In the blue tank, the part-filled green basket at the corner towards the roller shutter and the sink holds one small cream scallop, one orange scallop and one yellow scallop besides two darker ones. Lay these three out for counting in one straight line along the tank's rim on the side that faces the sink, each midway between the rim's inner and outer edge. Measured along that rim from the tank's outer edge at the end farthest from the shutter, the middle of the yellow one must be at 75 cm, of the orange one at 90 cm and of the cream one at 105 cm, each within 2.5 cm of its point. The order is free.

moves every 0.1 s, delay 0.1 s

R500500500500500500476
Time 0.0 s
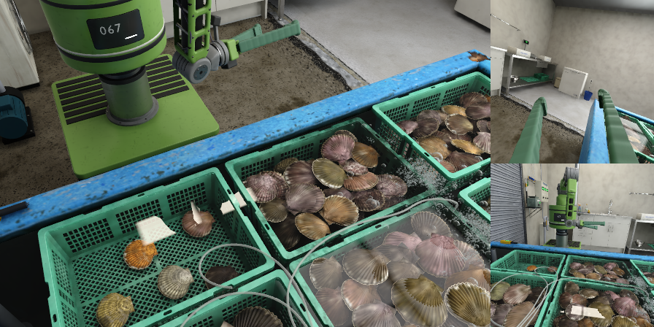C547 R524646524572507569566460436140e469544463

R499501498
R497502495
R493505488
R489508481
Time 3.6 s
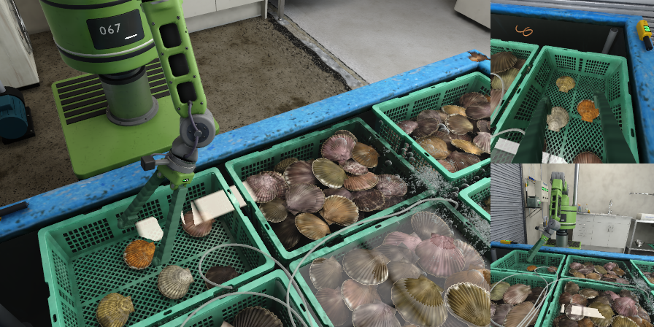C547 R433709367459578453421496562116e448556444

R478521460492486500500
R479521462493489500500
R481521467495492501500
R484520471
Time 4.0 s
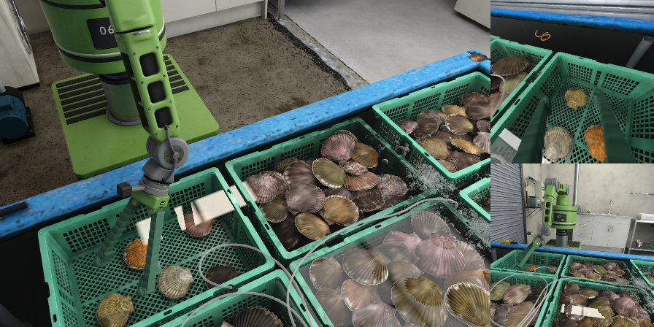C547 R424718351465574442414499551116e437568439

R487517477498498500500
R490515484
R494512490
R497509494
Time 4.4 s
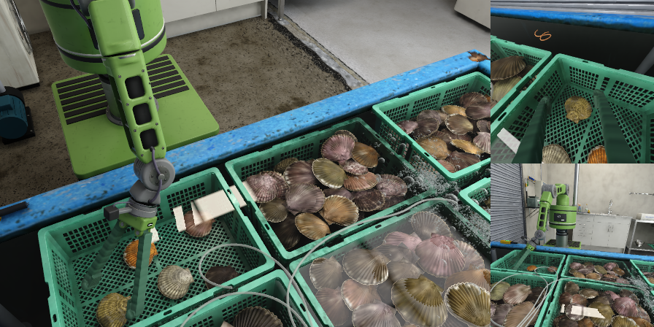C547 R420723345466573441413500550116e431578438

R499505498
R500502500
hold
hold
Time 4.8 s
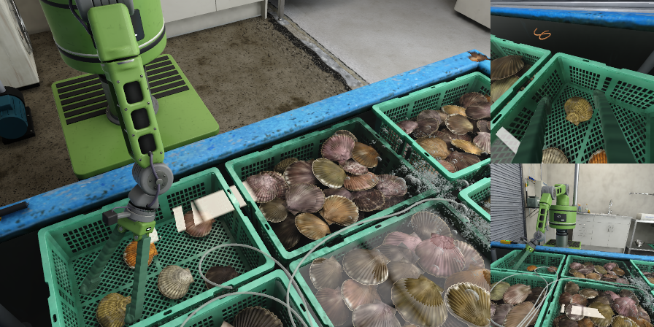C547 R420724344466573441413500550116e431580438

R500501500
R499503500
R499505500
R499505500
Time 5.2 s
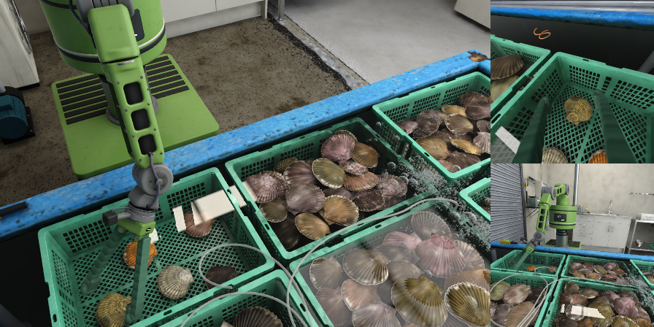C547 R419725344466573440413500550116e431581438

R498505500
R498505501
R499505501
R499505500
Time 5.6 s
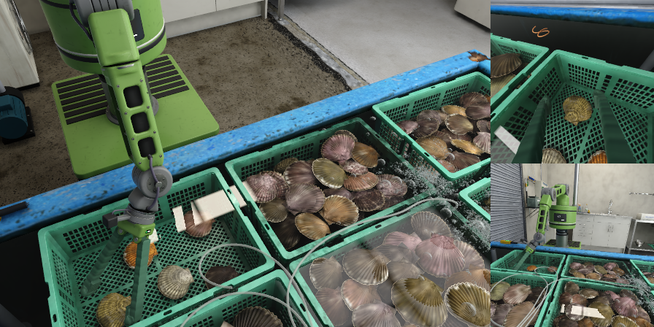C547 R419728345466573440413500550116e430583438

R498506500
R498506500
R499505500
R499505500
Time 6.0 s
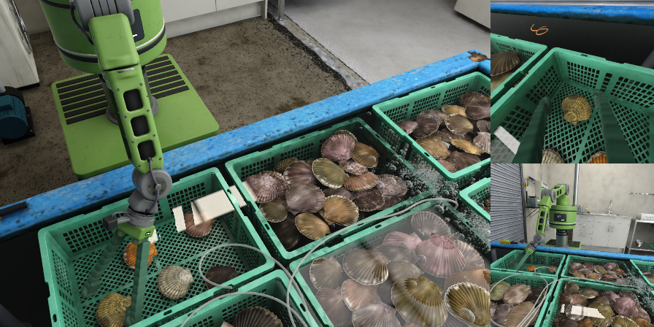C547 R418730345466573441413500550116e430586439

R499505500
R498505500
R498505500
R499506501
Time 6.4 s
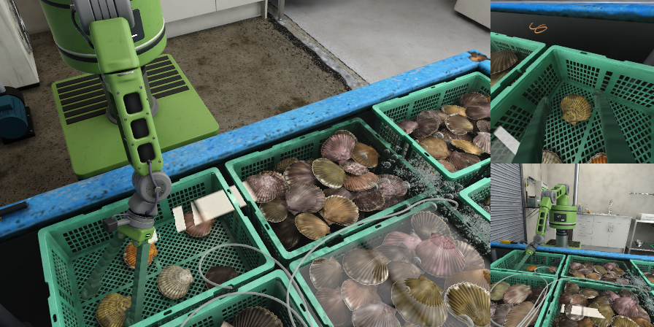C547 R418732345466573441413500550116e429588439

R499506501
R499505500
R499505499
R499505500
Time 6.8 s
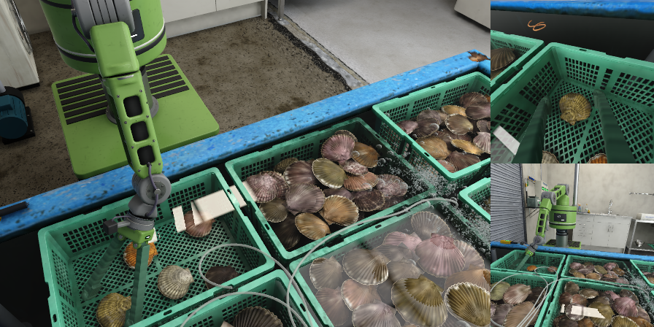C547 R417734345466573440413500549116e429591440

R499506500
R500506500
R500505500
R500505500
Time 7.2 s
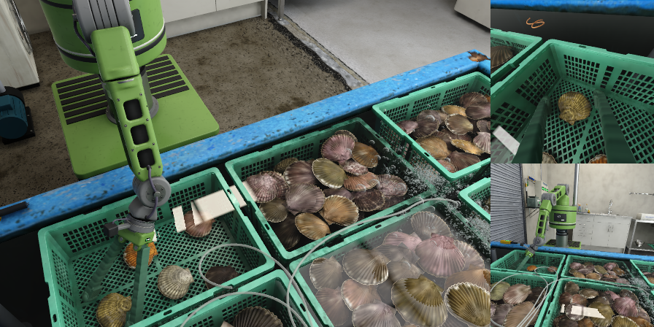C547 R417737345466573441413500550116e428593441

R500506500
R500506500
R500505500
R500505499
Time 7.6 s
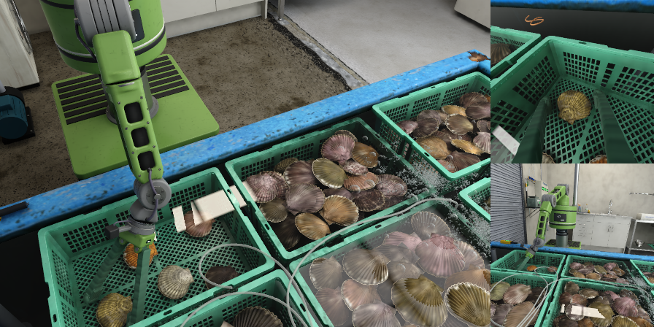C547 R417739345466573441413500550116e428596442

R500506499
R500507500
R500500500
hold
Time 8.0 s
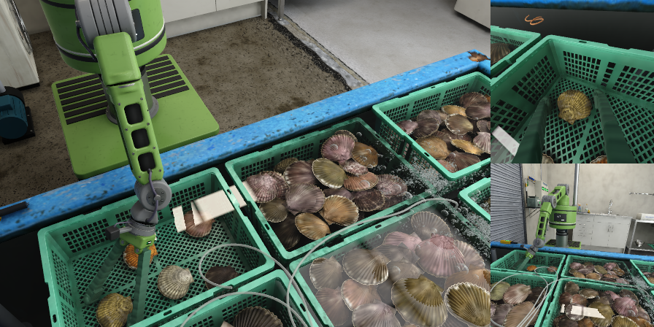C547 R417739345466573441413500550116e428597442

hold
hold
R500501500
hold
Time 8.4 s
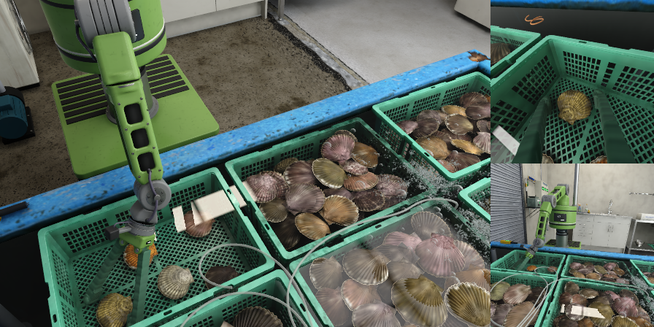C547 R417739345466573441413500549116e428597442

R500500501
R500499501
R500498500500500500469
hold
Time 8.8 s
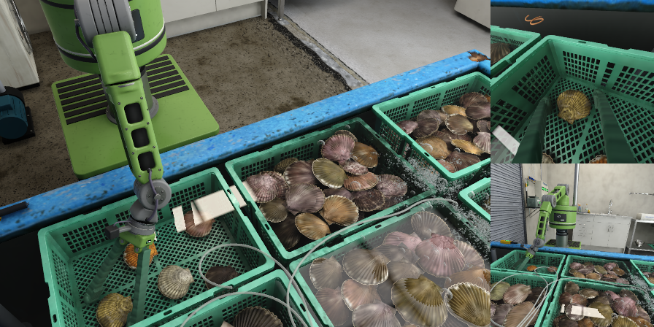C547 R417739345466573441413500549116e428596441

R500500499
hold
hold
hold
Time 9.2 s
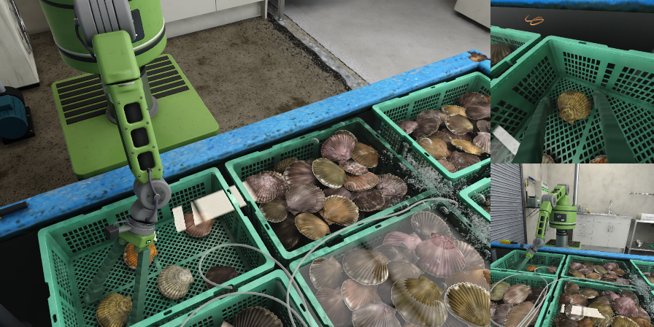C547 R417739345466573441413500549108e428596441

hold
hold
hold
hold
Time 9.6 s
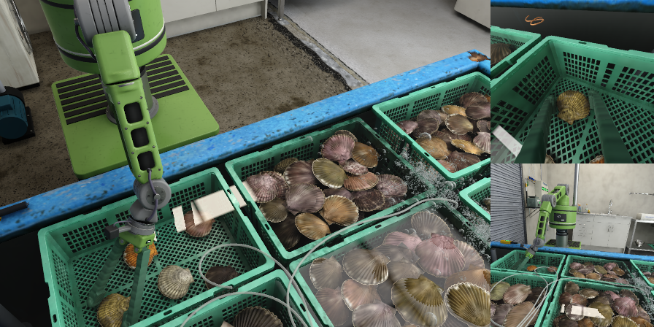C547 R417738345466573441413500549089e428596441

R500501500500500500495
hold
hold
hold
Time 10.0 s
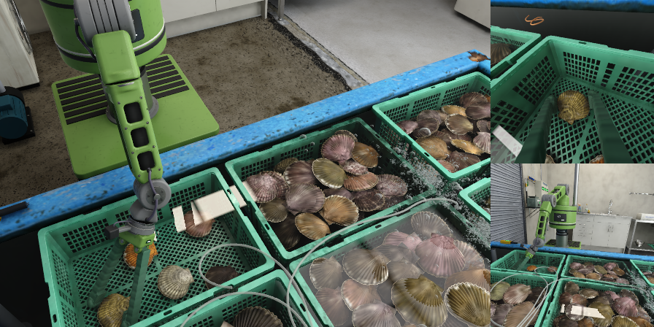C547 R417738345466573441413500549087e428596441

hold
hold
hold
R501497501
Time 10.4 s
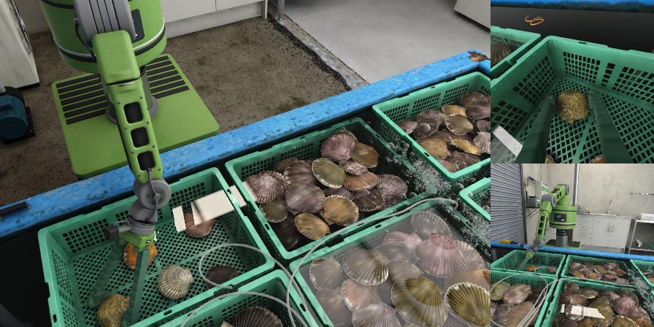C547 R417738345466573441413500549087e428596441

R502491502
R505482503
R507475506
R510466509
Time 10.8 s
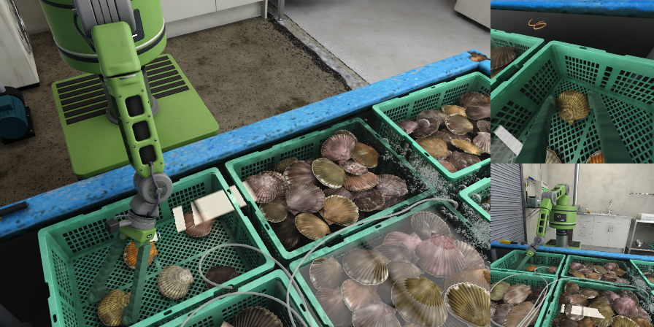C547 R419731346467573440413500549087e430586439

R514461512
R517460514
R518464515
R518469515
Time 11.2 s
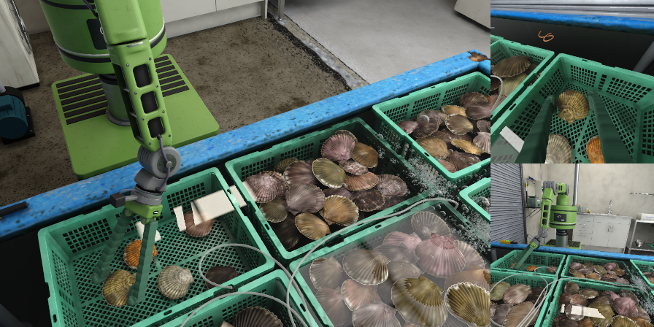C547 R427712353467573440413501549087e437566438

R517473514
R517477513
R515480513
R516483513
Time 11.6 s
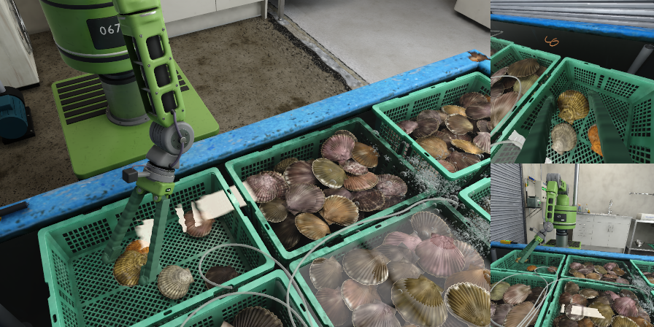C547 R434704358467573440413500549087e443554442

R517484513
R520483515
R523482518500499500500
R529480522500498500500
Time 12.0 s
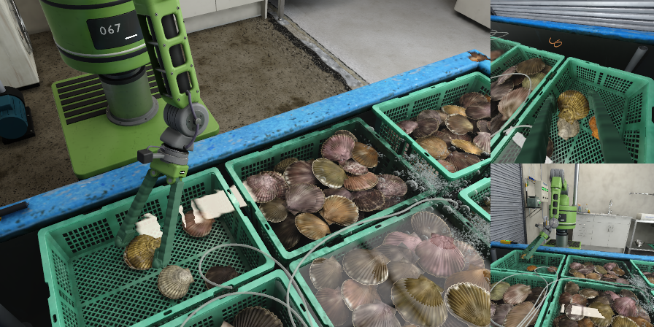C547 R444695367468573440412501548087e450546446

R535479527501497500500
R539480530501495501500
R540483531500493500500
R542486531500490500500
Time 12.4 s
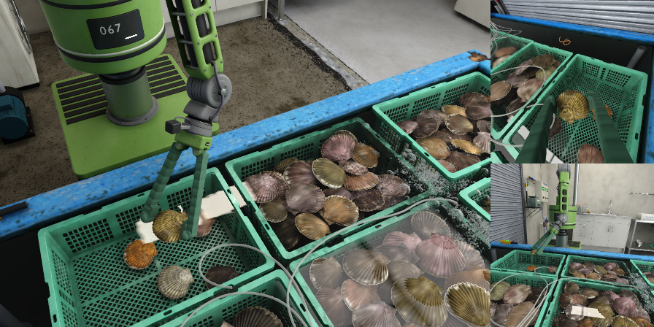C547 R462687380473573437408501539087e460537456

R543488531501488500500
R543491531501486500500
R543493531500484500500
R543495532500484500500
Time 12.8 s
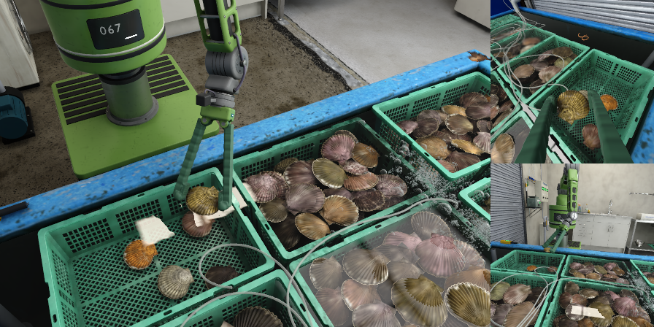C547 R479683392486573433402500521087e469530467

R544496533501483500500
R544499533501483500500
R544500532500483500500
R545500532500483500500
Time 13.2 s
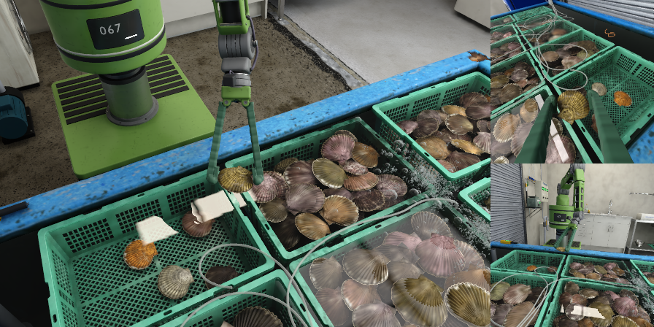C547 R501682409505573431400499492087e477528477

R544500533501483499500
R543501533501483499500
R543501534501483499500
R543501535501482500500
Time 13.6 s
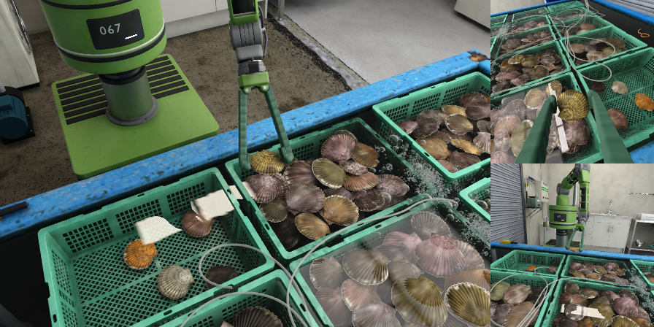C547 R518682422521573435405500470087e482528486

R543500535500482500500
R543500535500483499500
R542501535501483499500
R540501536501483500500
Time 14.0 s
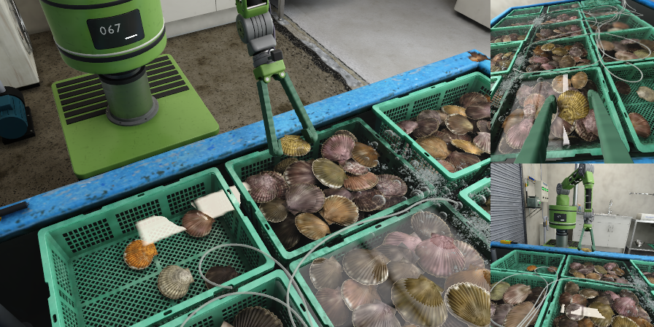C547 R539683440538573443418499443087e486528495

R540501537501482500500
R540501539501482499500
R538501540501483499500
R536501542500485500500
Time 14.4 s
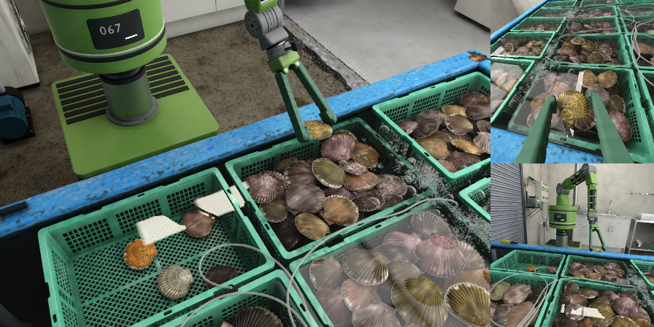C547 R555683456550573454433500426087e489529502

R532502543500486500500
R525502546501488499500
R518502547501491499500
R509505546501493500500
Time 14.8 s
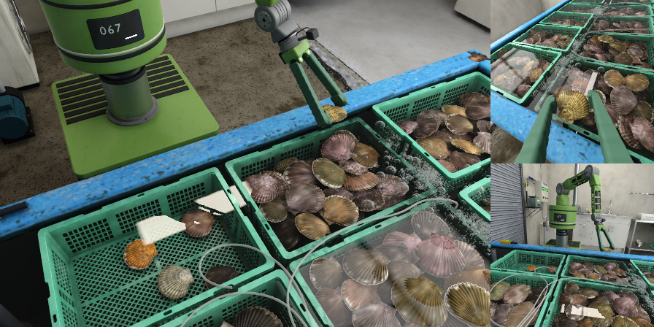C547 R566684476557573463447499415087e493531512

R502508543500495500500
R498512536500496499500
R497517530
R497519522501499500500
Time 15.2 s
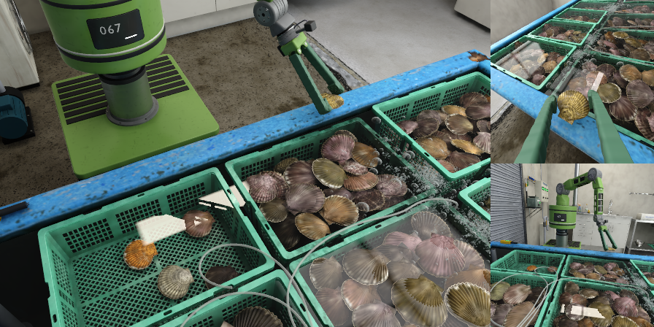C547 R566691494560573467452500413087e496535523

R498518516
R498515511
R497513507
R498509505
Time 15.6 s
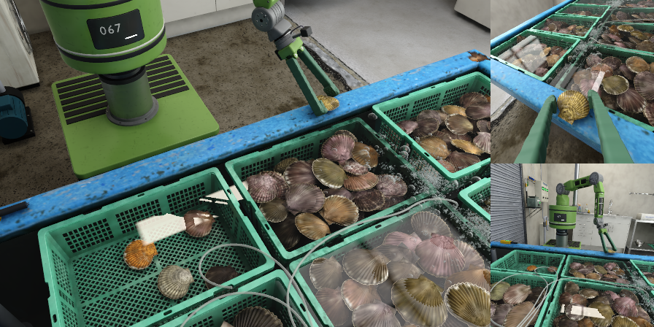C547 R565697498560573467452500412087e497542527

R499505503
hold
R500501500
hold
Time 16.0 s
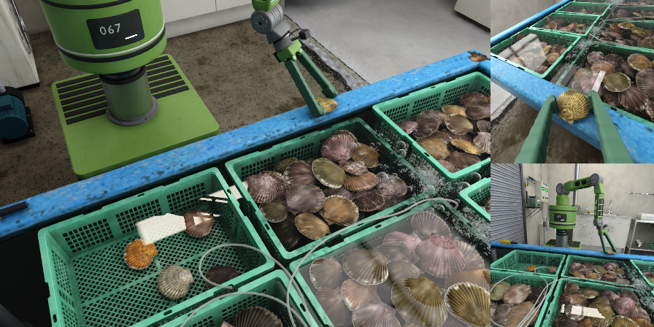C547 R565699499560573467452500412087e498543527

hold
R500499500500500500522
hold
R500500500
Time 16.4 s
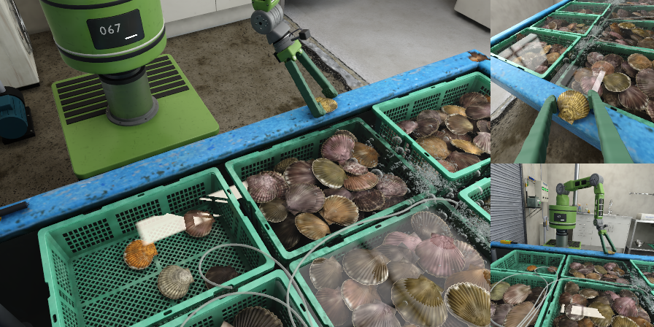C547 R565698499560573467452500412089e498543527

hold
hold
hold
R500499500
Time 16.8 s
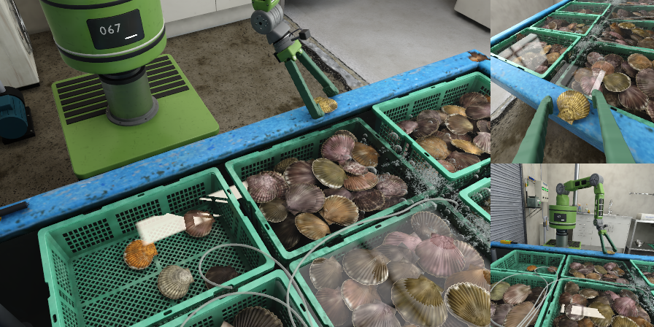C547 R565698499560573467452500412109e498543527

R499496500
R497492499
R492484498
R487478495
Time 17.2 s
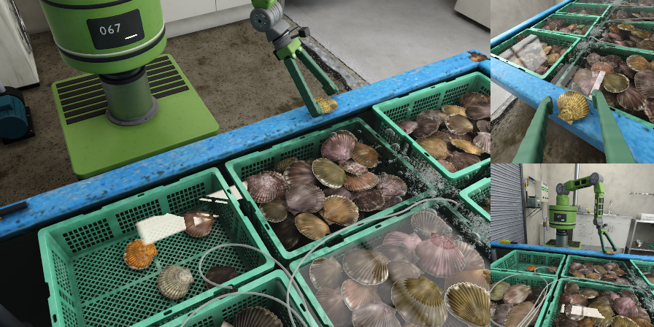C547 R563694498560573467452500412109e497539527

R480472489500501500500
R473471483500502500500
R468474475500505500500
R464479470500507500500
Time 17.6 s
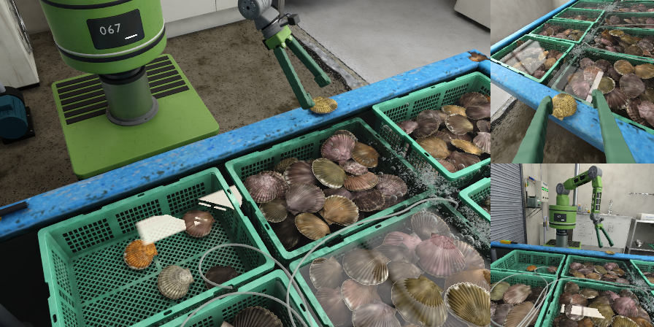C547 R552682491559573465449501414109e493526521

R462484466500509501500
R462488464499511501497
R462492463499514500500
R462496463499516500500
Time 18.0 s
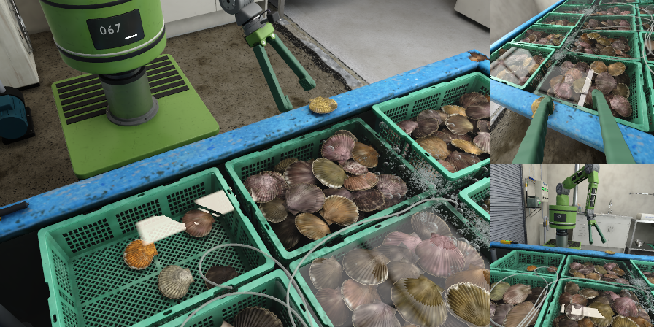C547 R532676473551573455433501425106e488519512

R462497462499517500500
R462499461500518501500
R462501461500518501500
R462502461499518501500
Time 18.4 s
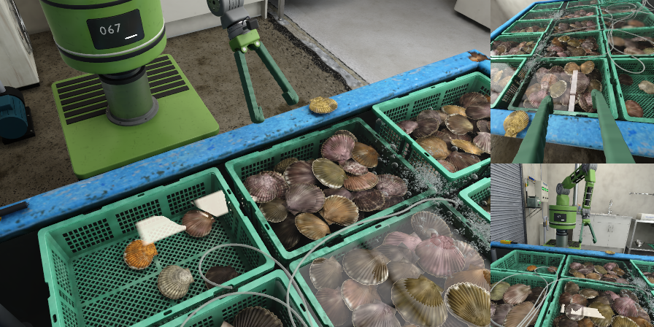C547 R518676458539574445418501443106e486518503

R463503461499518501500
R463503461499518500500
R463505461499518500500
R463506461499518501500
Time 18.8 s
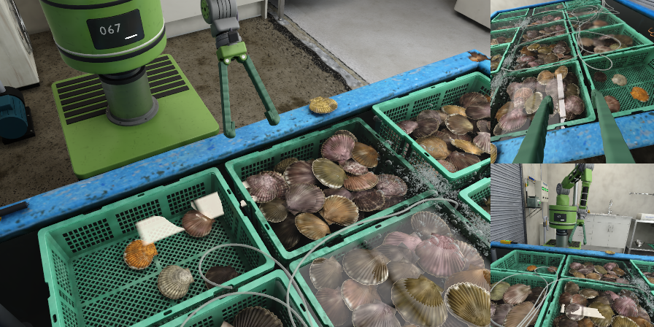C547 R499678438521573435405501470106e482520493

R463507461500518501500
R464507461500518500500
R464508461499518501500
R465509461499517501500
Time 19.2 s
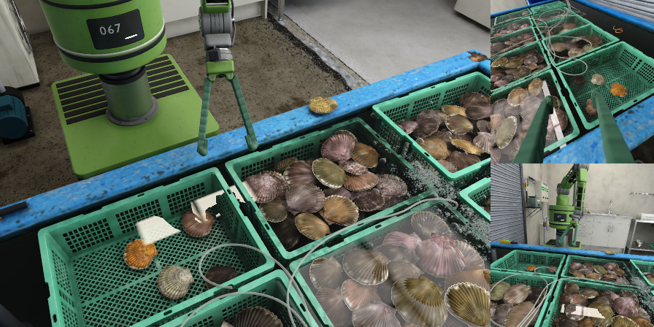C547 R485681423505574433400500493106e477523481

R465511461500517500500
R465512461500518500500
R467514461499517501500
R469516461499516501500
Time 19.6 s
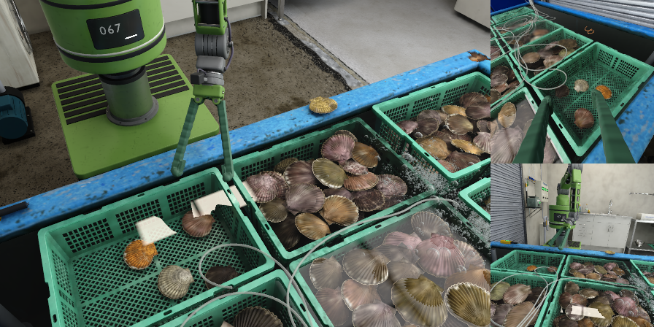C547 R467687403484574434403500523106e470530468

R470519461500515500500
R472521461500514500500
R474524462499511500500
R477527463499509500500
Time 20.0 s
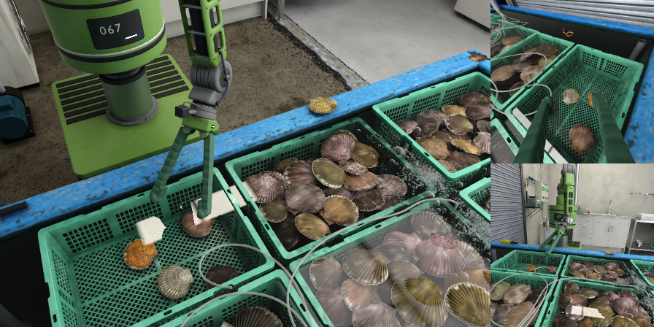C547 R456696388473574438408500540106e463542457

R481532464499506500500
R486536465499504500500
R492538470
R497538475
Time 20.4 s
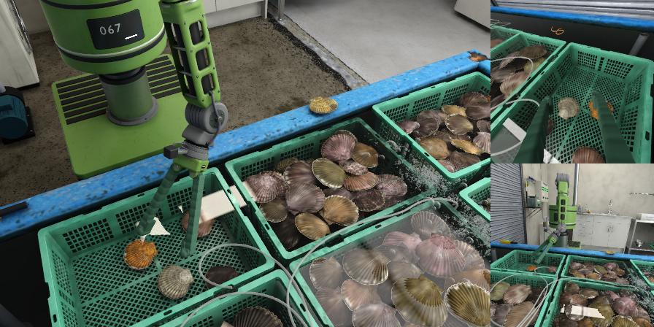C547 R449714371467573441412499548106e456561449

R502536481
R505532486
R506526490
R506520493
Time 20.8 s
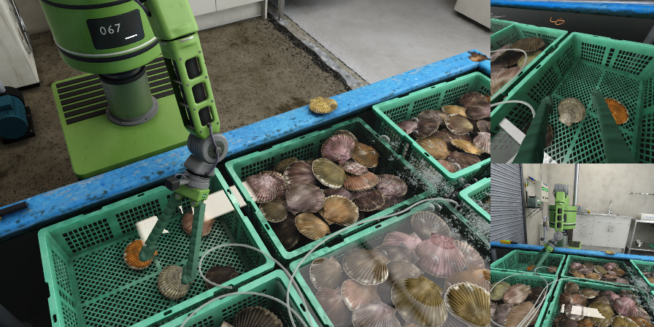C547 R451727365467573440412499547106e453578449

R505513496500499499500
R504508498
hold
hold
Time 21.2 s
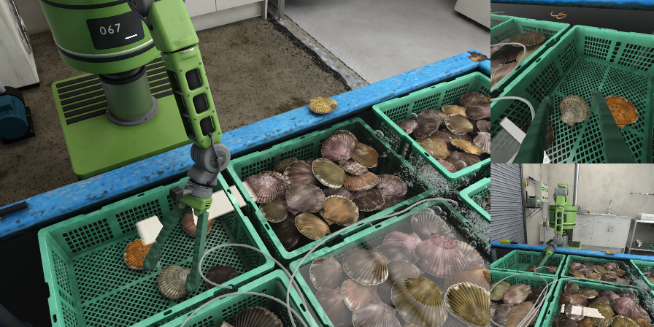C547 R452730365468574440412500547106e453583450

hold
hold
R500503500
R499507500
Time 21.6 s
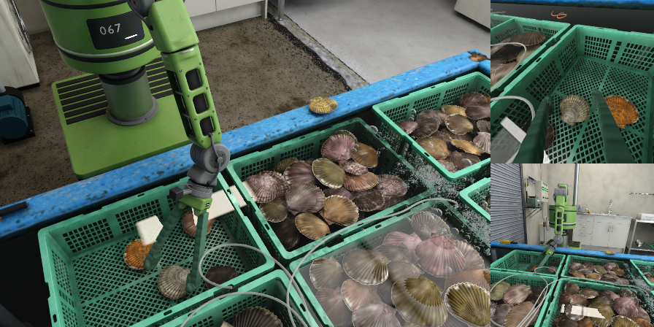C547 R452730365468574440412500547106e453583450

R499512500
R499515500
R499515501
R499512501
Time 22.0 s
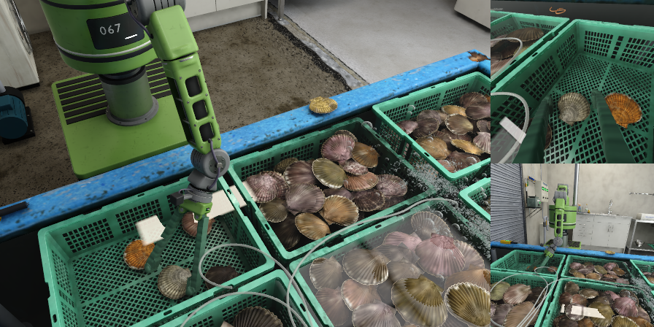C547 R451737365468574440412500547106e452590452

R500508500
R500506500
hold
hold
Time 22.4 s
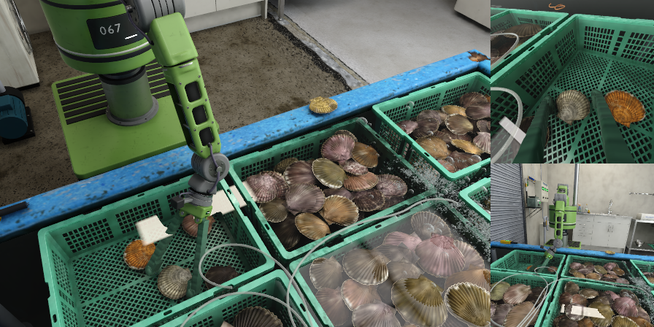C547 R451738365468574440412500547106e451593452

R500500500500500500479
hold
hold
hold
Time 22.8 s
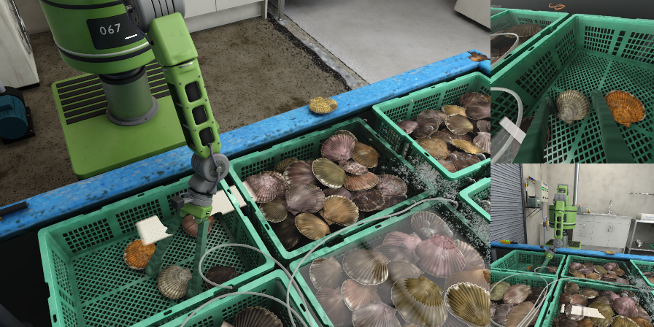C547 R451738365468574440412500547106e451593452

hold
hold
hold
hold
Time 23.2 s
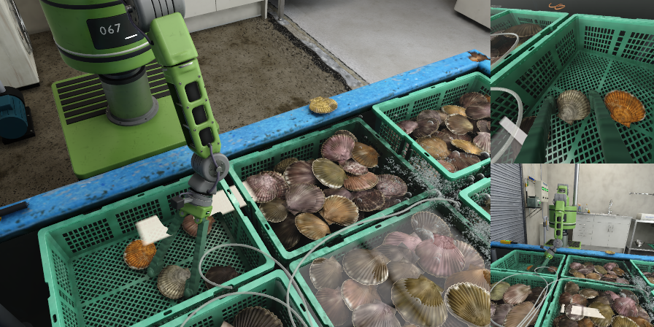C547 R451738365468574440412500547091e451593452

hold
hold
hold
R500501500499500500496
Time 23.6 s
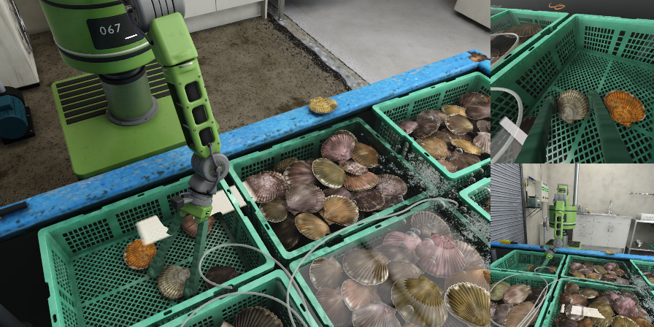C547 R451738365468574440412500547088e451593452

hold
R500501500500500500500
hold
hold
